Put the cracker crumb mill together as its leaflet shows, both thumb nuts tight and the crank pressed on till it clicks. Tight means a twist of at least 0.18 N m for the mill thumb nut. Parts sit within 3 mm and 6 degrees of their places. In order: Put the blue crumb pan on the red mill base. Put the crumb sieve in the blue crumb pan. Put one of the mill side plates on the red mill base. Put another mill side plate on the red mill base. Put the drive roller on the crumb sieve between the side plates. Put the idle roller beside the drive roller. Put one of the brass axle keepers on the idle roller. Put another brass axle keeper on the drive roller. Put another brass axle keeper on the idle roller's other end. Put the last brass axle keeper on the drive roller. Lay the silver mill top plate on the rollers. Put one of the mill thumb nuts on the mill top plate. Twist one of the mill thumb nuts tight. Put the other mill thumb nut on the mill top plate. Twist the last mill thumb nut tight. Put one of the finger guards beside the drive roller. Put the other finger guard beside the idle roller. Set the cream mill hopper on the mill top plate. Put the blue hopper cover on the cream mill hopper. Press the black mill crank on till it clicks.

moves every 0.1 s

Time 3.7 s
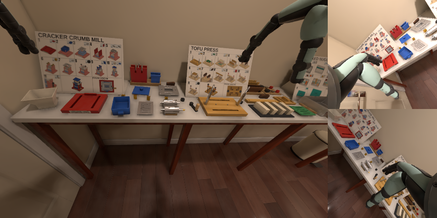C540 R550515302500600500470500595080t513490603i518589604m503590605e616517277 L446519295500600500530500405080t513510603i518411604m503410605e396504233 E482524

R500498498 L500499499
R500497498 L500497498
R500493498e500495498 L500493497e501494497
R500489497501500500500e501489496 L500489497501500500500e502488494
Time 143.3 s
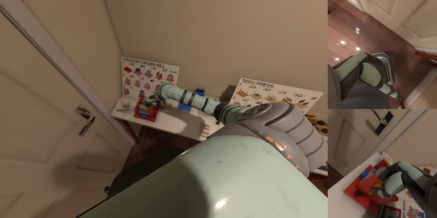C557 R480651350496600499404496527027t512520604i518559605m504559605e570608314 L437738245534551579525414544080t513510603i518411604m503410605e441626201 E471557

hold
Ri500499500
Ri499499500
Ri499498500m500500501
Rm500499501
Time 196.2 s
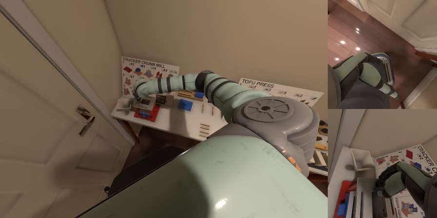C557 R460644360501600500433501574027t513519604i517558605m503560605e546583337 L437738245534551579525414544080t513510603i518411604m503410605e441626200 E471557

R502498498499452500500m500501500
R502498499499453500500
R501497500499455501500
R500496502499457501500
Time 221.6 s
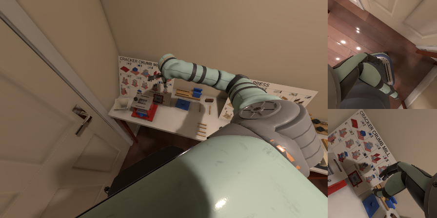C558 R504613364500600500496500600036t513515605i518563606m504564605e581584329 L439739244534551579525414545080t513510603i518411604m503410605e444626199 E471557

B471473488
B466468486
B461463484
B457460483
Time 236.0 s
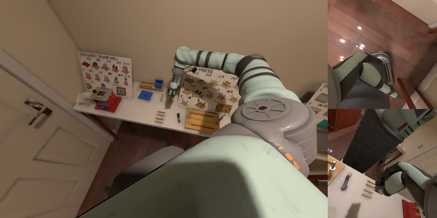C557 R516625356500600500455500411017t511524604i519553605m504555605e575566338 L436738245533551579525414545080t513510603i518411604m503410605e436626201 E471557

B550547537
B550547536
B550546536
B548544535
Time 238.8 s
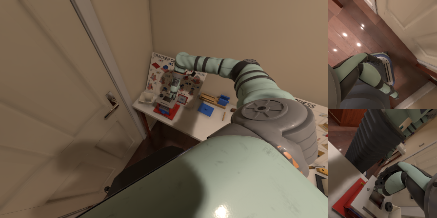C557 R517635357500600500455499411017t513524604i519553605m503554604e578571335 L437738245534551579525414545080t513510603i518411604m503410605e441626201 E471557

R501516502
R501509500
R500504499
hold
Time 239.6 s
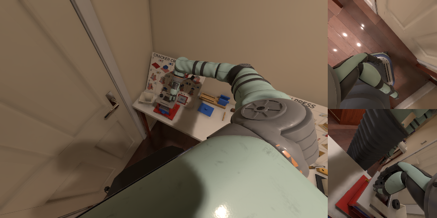C557 R518641358501600500453501412017t513524604i519553605m503554604e577575335 L437738245534551579525414545080t513510603i518411604m503410605e441626201 E471557

R500502498499505498500
R500502499500505498500
R500502499
R500502499500501500500t500517495m501496499
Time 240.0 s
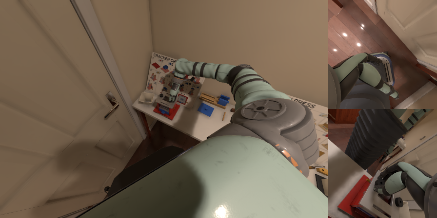C557 R518643358503600500448501415017t513524604i519553605m503554604e577575335 L437738245534551579525414545080t513510603i518411604m503410605e441626201 E471557

R500501499
R500501499
hold
R500500499500504500500
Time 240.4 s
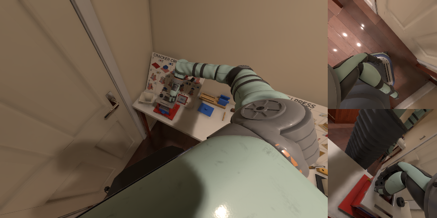C557 R518644358503600499447501415017t511524604i519552605m504555605e577576334 L437738245534551579525414545080t513510603i518411604m503410605e441626201 E471557

R499499498500523500500
R499499498500543500500t504517495m500494498
R499499498500552500500
R500499498501553500500e535486483
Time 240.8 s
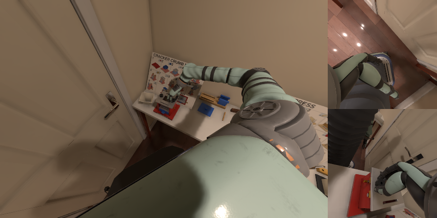C557 R517644358503600498407502464017t511524604i519552605m504555605e588575329 L437738245534551579525414544080t513510603i518411604m503410605e440626201 E471557

R500499499501553500500
R500499499500552500500
R499499499500547501500e515489492
R498499498500542502500e513512485
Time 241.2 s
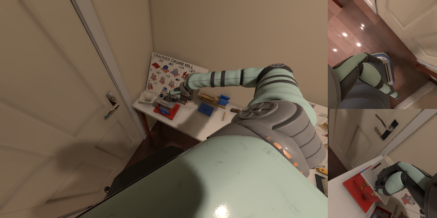C557 R518644358501600496407503537017t511524604i519552605m504555605e598568325 L437738245534551579525414544080t513510603i518411604m503410605e441626201 E471557

R498499498500543501500e510535477
R499499499501549500500
R499499500502553500500t506517495
R498499500502554500500
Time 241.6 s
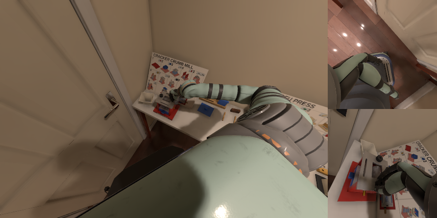C557 R517644358498600497457502590017t512524605i519552605m504555605e598584316 L437738245534551579525414544080t513510603i518411604m503410605e440626201 E471557

R498499500501555500500
R499499500501555500500
R499498500501546499500
R498498499501524498500
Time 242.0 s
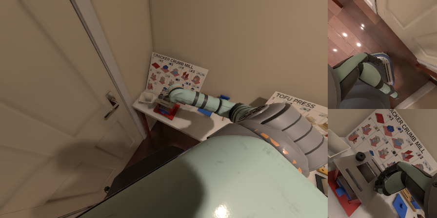C557 R517644359496600499526502596017t513524605i519553605m504554605e584604310 L437739245534551579525414545080t513510603i518411604m503410605e441626201 E471557

hold
hold
R500498499500497498500t503514496i498491497m500495498
R500497500500493497500t501506499i499496499m500498499
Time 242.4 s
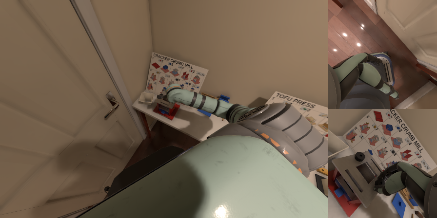C557 R517644359499600499525501597017t513524605i518553605m504554605e581606310 L437738245534551579525414544080t513510603i518411604m503410605e440626201 E471557

Rt499500500i501500500m500501500
R500497499500495500500t499499500i501501500
R500498499500480500500t500499500i500502500m500502500
R500498499500462500500t500498500i500502500m500502500
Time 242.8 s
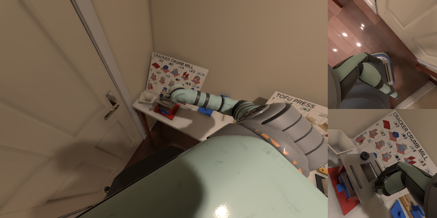C557 R517644359500600500501500600021t513522605i519555605m504556605e586601312 L437739245534551579525414544080t513510603i518411604m503410605e441626201 E471557

R501498499500454500500t500496500i500505500m500505500
R501499498499453500500t499496499i500504500
R501499499499452501500t500498499i499503500m500502500e523455512
R500498499499452501500
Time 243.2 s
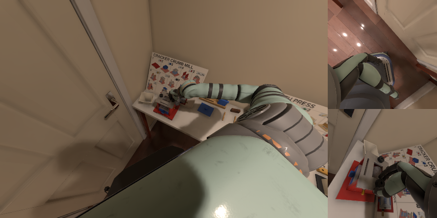C557 R517644358502600499434501575029t513518604i518559606m504560605e598583317 L437738245534551579525414544080t513510603i518411604m503410605e440626201 E471557

R500498499499454501500i499501500
R500498500499455501500
R501497501500456501500
R501497502500457501500m499500500
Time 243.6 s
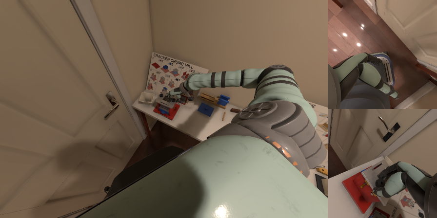C557 R518644358502600501401502517029t513519604i518560606m504560605e598568324 L437738245534551579525414544080t513510603i518411604m503410605e440626201 E471557

R500497501499456501500
R499497499499454501500
R499498499499453500500
R499498499499453500500i500498500m500499500
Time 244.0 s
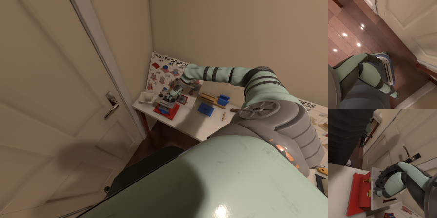C557 R518644358501600501414501449029t513519604i518560606m503560605e590573329 L437738245534551579525414545080t513510603i518411604m503410605e440626201 E471557

R498498499499452500500t500504500i500494500m500495500
R499498499500453500500
R499498499500467499500i500494500m500495500
R499498499500487499500t500503501i500499500m500495500
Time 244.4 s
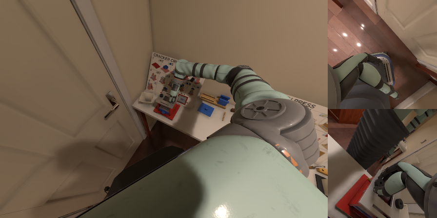C557 R518644358500600500454500411021t513522604i518555606m503555605e577576334 L437738245534551579525414545080t513510603i518411604m503410605e441626201 E471557

Rt499498500m500495500
Rt499500500i500496499m500499500
Rt500507498i500492498m501499499
Rt501511497i500490497m501497498
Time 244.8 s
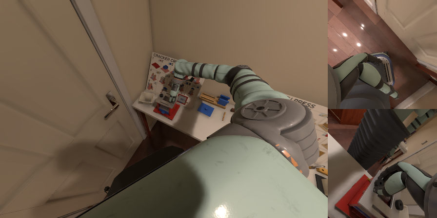C557 R517644358500600500454500411019t513522604i518554606m503554605e576576335 L437738245534551579525414544080t513510603i518411604m503410605e440626201 E471557

R500498500500516500500i499492498
R500498499500538500500t501510497i499492497m500496498
R501498499500550500500t501511497i499491497
R501498499500554500500t501513497i499490497m500495498
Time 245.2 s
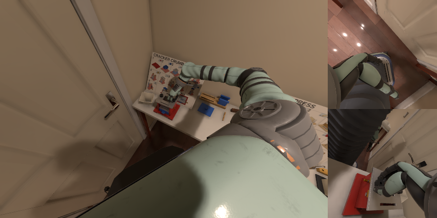C557 R517644358501600500418501442018t513523604i518553605m503554605e586575330 L437738245534551579525414544080t513510603i518411604m503410605e441626201 E471557

R500498499501554500500t501514496i499489496e533483484
R500499500501554500500
R500499500501551501500
R499498498500545501500e514504487
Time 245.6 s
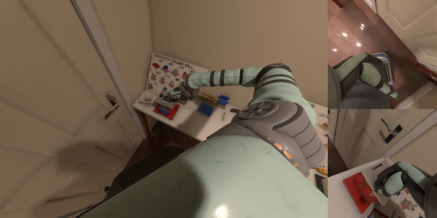C557 R517644359502600500404502527017t512523604i518553605m503554605e597568326 L437739245534551579525414544080t513510603i518411604m503410605e441626202 E471557

R498498498500544501500e512530478
R499499499501549501500
R500498500501553501500
R500498500501555500500t504514496
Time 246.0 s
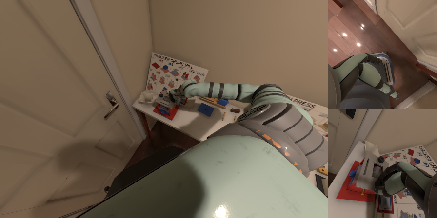C557 R517644358500600498448502585018t512523604i518553605m503554605e599583317 L437738245534551579525414544080t513510603i518411604m503410605e440626201 E471557

R499498500502555499500
R499498500502554499500
R499498499501547500500t501510498i500493498m500497499
R499498499501527499500t500502500i500498500m500499500
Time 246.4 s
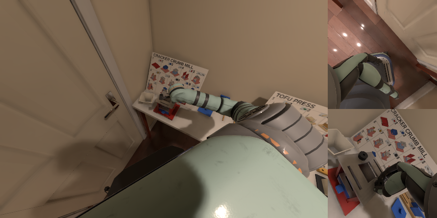C557 R517644359499600499518502598018t512523604i518553605m503554605e585603311 L437739245534551579525414545080t513510603i518411604m503410605e441626201 E471557

R499498499501509499500t500499500i500501500m500501500
Rt500499500i500502500m500502500
R500498498500494499500t501498500i500502500m500502500
R500498498500476499500t501498500i500502500m500502500
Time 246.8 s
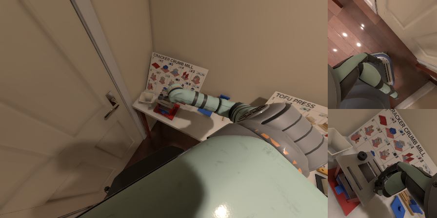C557 R517644359500600499512501599023t512521604i518556605m503557605e583604311 L437739245534551579525414544080t513510603i518411604m503410605e441626201 E471557

R500499499500460500500i500502500m500503500
R501499499500454501500i500503500m500503500
R501498499500453501500i500503500
R501498499499452500500t500499500
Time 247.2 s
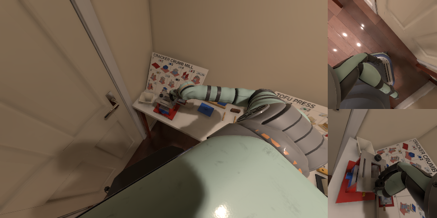C557 R517644358501600500446501584027t513519604i518559605m503560605e597588315 L437738245534551579525414544080t513510603i518411604m503410605e440626201 E471557

R500498499499453500500
R500498499499454501500
R500498500499455501500i500501500
R501497501499457501500
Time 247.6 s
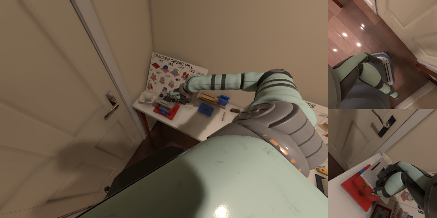C557 R517644358502600500405502530028t513519604i518560605m503560605e599571323 L437739245534551579525414544080t513510603i518411604m503410605e440626201 E471557

R501497502500457501500
R500497501500455501500
R499497499499454501500
R499498499499453501500
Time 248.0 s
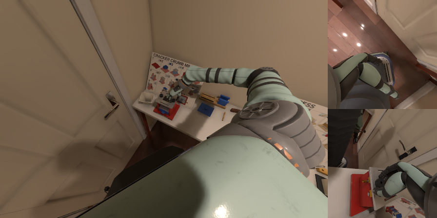C557 R518644358501600501407501463029t513519604i518560605m503560605e592573327 L437739245534551579525414544080t513510603i518411604m503410605e440626201 E471557

R498498499499452500500t500502500i500498500m501497500
R499498499499452499500t500504500i500495500m501495500
R499497500500455499500t500504500m500495500
R499497500500471500500t500504500i500495500m500495500
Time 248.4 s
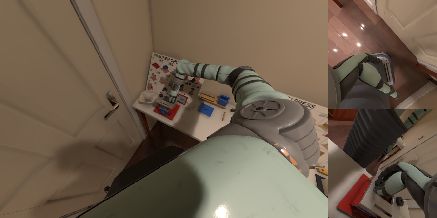C557 R518644358500600501451501413021t513521604i518556605m503555606e578576334 L437739245534551579525414545080t513510603i518411604m503410605e441626201 E471557

Rt500499500i500495500m500494500
R500498498500498499500t500499500i500499500m500499500
Rt500506499i499496499m500499499
Rt501513497i499493498m500498498
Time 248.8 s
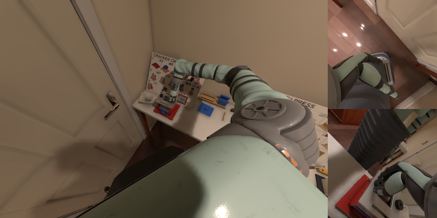C557 R518644358500600501454501411020t513522604i518555606m503554606e576577335 L437739245534551579525414544080t513510603i518411604m503410605e441626201 E471557

R500499499500503500500t501518495i499490496m500495497
R499499499500521500500
R499498498500541500500i500489496m500494498
R500498498500551500500
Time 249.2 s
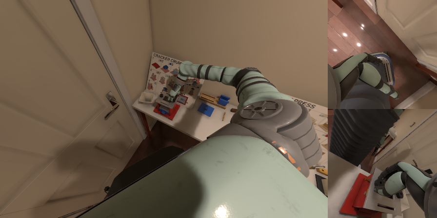C557 R517644358502600500422501437017t512523604i518554605m503553605e583576331 L437739245534551579525414545080t513510603i518411604m503410605e441626201 E471557

R500498498501554500500t503516495
R500498498501554500500i499490497e533483484
R500499499501553501500
R499499499501549501500
